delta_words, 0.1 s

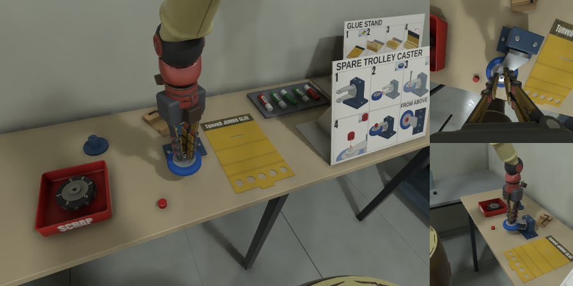R -50 462 414, 0 100 0, 76 0 65, 17. Base. Camera 562, 4 72 69, 100 -6 0

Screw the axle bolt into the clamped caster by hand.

R away 1 tipaway 0 open 4 B500500500
